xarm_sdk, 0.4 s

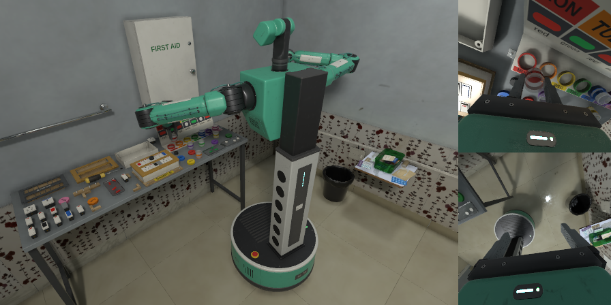R 404 -362 1076, 0 0 -100, -1 -100 0, 110. L 583 406 848, 0 -1 -100, 46 -89 1, 40. Base. Camera -867 780 1605, 75 -40 -53, -49 -87 -3
right.set_servo_cartesian([403.8, -362.4, 1075.6, 179.9, -0.2, -0.5])
right.set_gripper_position(850)
left.set_servo_cartesian([583.1, 405.9, 847.7, 179.4, 0.6, 27.3])
left.set_gripper_position(309)
base.move(0.0, 0.0, 0.0)

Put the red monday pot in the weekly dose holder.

right.set_servo_cartesian([403.9, -362.2, 1075.6, 179.8, -0.2, -0.5])
left.set_servo_cartesian([587.5, 432.2, 826.9, 179.7, 0.3, 29.5])
left.set_gripper_position(285)
base.move(0.0, 0.2, 0.0)
